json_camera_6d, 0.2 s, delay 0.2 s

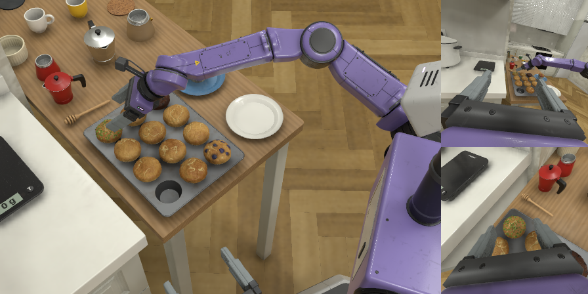R -259 -87 1312, -72 38 58, 4 -81 58, 79. L -33 200 836, -54 -64 55, 84 -45 31, 94. Base. Camera 1126, -1 -58 -81
{"right": {"position": [-0.259, -0.087, 1.312], "rotation": [-0.697, -0.442, -0.564, 0.042, -0.811, 0.583], "gripper": 0.079}, "left": {"position": [-0.033, 0.200, 0.836], "rotation": [-0.050, -0.629, -0.776, 0.840, -0.446, 0.308], "gripper": 0.094}, "base": [0.000, 0.000, 0.000]}

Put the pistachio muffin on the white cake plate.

{"right": {"position": [-0.269, -0.078, 1.313], "rotation": [-0.696, -0.435, -0.571, 0.028, -0.811, 0.584], "gripper": 0.079}, "left": {"position": [-0.033, 0.200, 0.836], "rotation": [-0.049, -0.629, -0.776, 0.841, -0.445, 0.308], "gripper": 0.094}, "base": [0.000, 0.000, 0.000]}
